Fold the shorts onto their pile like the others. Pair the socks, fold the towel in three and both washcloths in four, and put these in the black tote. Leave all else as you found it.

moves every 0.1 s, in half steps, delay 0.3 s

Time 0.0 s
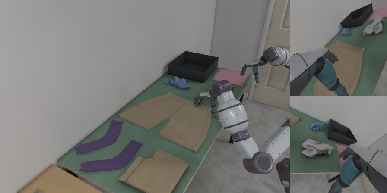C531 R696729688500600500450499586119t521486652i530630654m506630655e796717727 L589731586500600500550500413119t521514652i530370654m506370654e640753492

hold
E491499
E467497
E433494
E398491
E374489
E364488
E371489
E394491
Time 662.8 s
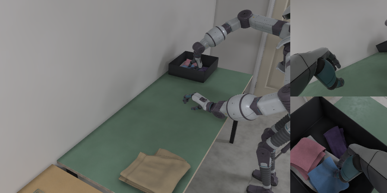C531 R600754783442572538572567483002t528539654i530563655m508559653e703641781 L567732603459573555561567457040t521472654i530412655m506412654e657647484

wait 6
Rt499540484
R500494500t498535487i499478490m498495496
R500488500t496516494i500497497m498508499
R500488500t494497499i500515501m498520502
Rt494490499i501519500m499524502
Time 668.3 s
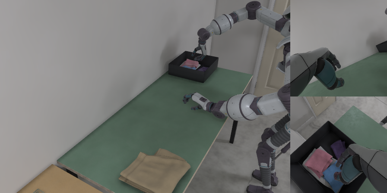C531 R608727791442572538572567484017t522538653i530576655m506574655e718625787 L567732603459573555561567457040t521472654i530412655m506412654e657647484

R505506547t500504500i500495500m500494500
R505506547t500504500i500495500
R505508547t500504500i500495500
R503510551t500504500
R502512554t500504500e501508502
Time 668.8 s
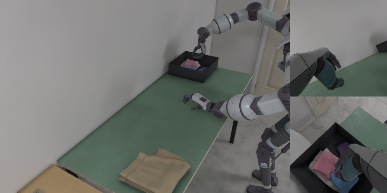C531 R610728803442572538572567484004t521543653i530569655m506566655e722628789 L567732603459573555561567457040t521472654i530412655m506412654e657647484

R500514555t500504500
R502516554
R501518552t501508497i500493497m500497498
R502522549t502519492i499486494m501493496
R498524542t503523490i499483493m501492496
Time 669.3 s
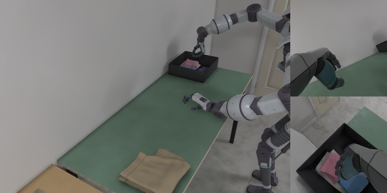C531 R610731817442572538572567483000t522548653i530565655m506565655e722631790 L567732603459573555561567457040t521472654i530412655m506412654e657647484

R498524535t502515495i499489496m500497499
R497526524t501506498i501494498m499500500
R499530519t500498500i501499499m499503501
R498536513i501499500
R499542510
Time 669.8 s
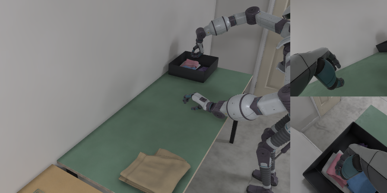C531 R610737827442572538572567483000t521551652i529564655m506561653e721636790 L567732603459573555561567457040t521472654i530412655m506412654e657647484

R498544508i500499500
R498542505t502513495i500491496m501496498
R499536503t504526489i499483492m501492496
R498524501t504529486i499481490m501491495
R500516500t503520491i498487493m500494497
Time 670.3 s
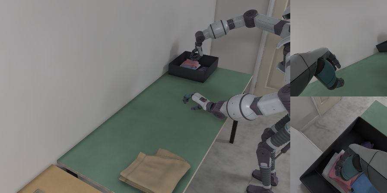C531 R610747830442572538572567483000t520549652i530564655m505563654e718642789 L567732603459573555561567457040t521472654i530412655m506412654e657647484

Rt504520491i499485493m501493497
Rt507528487i502477490m501490496
hold
Rt505528487i495481491
Ri498479490
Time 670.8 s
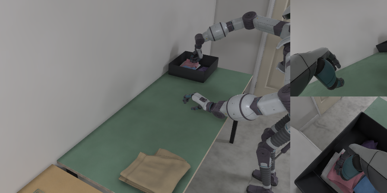C531 R609751830442572538572567483000t521554650i533562653m506561653e717646788 L567732603459573555561567457040t521472654i530412655m506412654e657647484

R500506500i498478489
R500514500t507528487e494502497
R500522500
R500522500t506528487
R502518499i497478489
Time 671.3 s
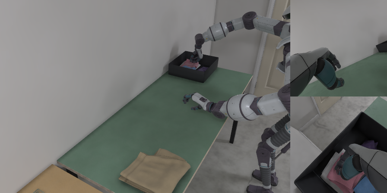C531 R609752830442572538572567483000t519554650i530562654m505560653e717646788 L567732603459573555561567457040t521472654i530412655m506412654e657647484

hold
hold
hold
hold
R498506501
R500510500
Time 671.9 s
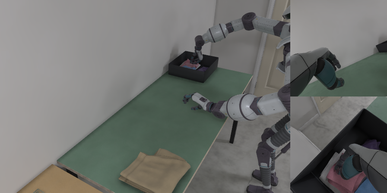C531 R610755830442572538572567483000t519555651i530562654m505560653e716648788 L567732603459573555561567457040t521472654i530412655m506412654e657647484

R499510498
Rt507529486
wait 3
R500506500
hold
hold
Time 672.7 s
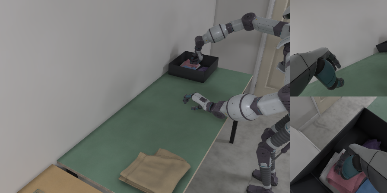C531 R610756830442572538572567483000t519554651i530562654m505559653e715648787 L567732603459573555561567457040t521472654i530412655m506412654e657647484

hold
R497506499
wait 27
R499508498
R499510498
hold
R498510501
hold
hold
hold
R497508499
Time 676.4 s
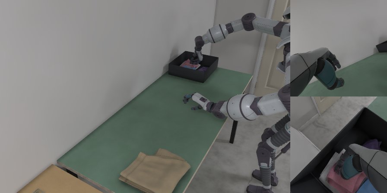C531 R610757830442572538572567483000t519554651i530562654m505559653e715649787 L567732603459573555561567457040t521472654i530412655m506412654e657647484

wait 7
R497502499
R497494499
R497484499
R499476498i498477489
R500468500
R500466500
R500464500m502491495
R499466498
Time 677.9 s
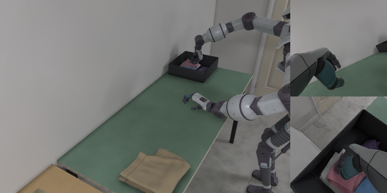C531 R609754830442572538572567483000t519555651i530562654m505560653e716647788 L567732603459573555561567457040t521472654i530412655m506412654e657647484

R500470496
R497472490m500490494
R496470484t504521491i499484492m499495496
R495470478t503514494i499489495m498498498
R495474473t502507497i498494497m499500499e499476498
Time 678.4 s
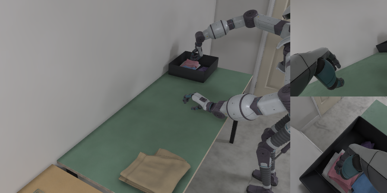C531 R610745830442572538572567484000t520555651i531562655m507561654e718642789 L567732603459573555561567457040t521472654i530412655m506412654e657647484

R493476470t500500499i496501499m499502500
R493478470t500494501i498502500m499503501
R495482469i500501501
R496486475i500501501
R497490481
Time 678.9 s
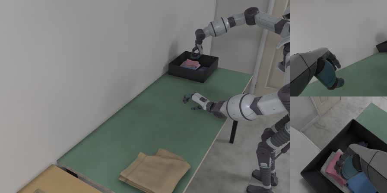C531 R608738824442572538572567484000t519555650i532563654m505562654e719637789 L567732603459573555561567457040t521472654i530412655m506412654e657647484

Rt502511496i499491496m501496498
R498498496t504524490i498483492m501492496
Rt505531485i498479489m502489494
Rt504522490i498485492m501493496
Rt503513494i499491496m501496498
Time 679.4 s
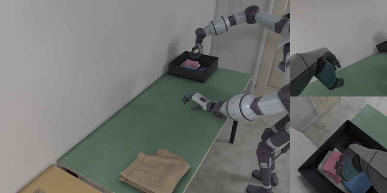C531 R607735819442572538572567484000t519551651i532564655m504564654e719634789 L567732603459573555561567457040t521472654i530412655m506412654e657647484

R504496498t503506497i501496498m501501500
R507484492t500478504i498520505m499519503
R513468486t499456506i500544506m497542504
R520454478t499452505i502549504m497543503
R529446470t500457501i500533501m502527500
